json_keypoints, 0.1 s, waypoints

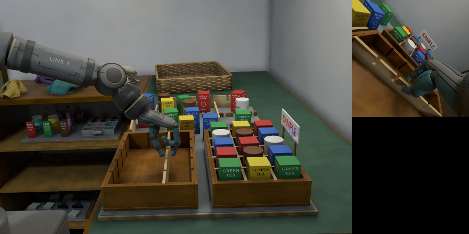R 426 217 72, 7 -4 -100, 100 -6 8, 7, tips 12 25 104, 13 52 106, 5 37 62. Base. Camera 478 -572 415, -3 95 -31, 100 2 -4
{"arm": {"points": [417.3, 221.3, 191.1, 412.8, 217.5, 70.5, 439.5, 215.9, 72.5], "thumb": [12.3, 25.0, 104.4], "index": [12.8, 52.2, 105.5], "middle": [5.0, 36.8, 62.1]}, "base": [0.0, 0.0, 0.000]}

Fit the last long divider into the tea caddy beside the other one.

{"arm": {"points": [417.4, 220.3, 239.2, 412.1, 217.6, 118.5, 439.5, 216.0, 120.5], "thumb": [12.4, 25.0, 104.4], "index": [12.6, 52.8, 105.6], "middle": [4.9, 36.7, 61.5]}, "base": [-0.1, -0.1, 0.000]}
